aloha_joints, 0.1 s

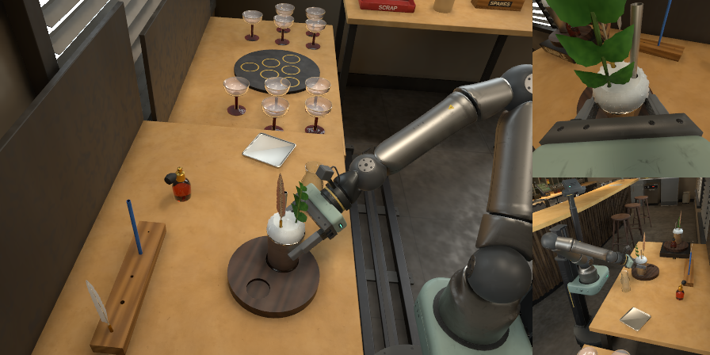R joints -76 -45 -81 139 -154 -5 99, 478 -24 948, 73 50 -47, 56 -83 0, 73. Torso joints 376. Base. Camera 504 571 1653, 2 -74 -67, -100 -7 4
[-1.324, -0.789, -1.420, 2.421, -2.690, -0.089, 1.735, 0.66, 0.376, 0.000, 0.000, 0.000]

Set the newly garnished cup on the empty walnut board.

[-1.322, -0.789, -1.418, 2.421, -2.690, -0.090, 1.735, 0.60, 0.376, 0.000, 0.000, 0.000]
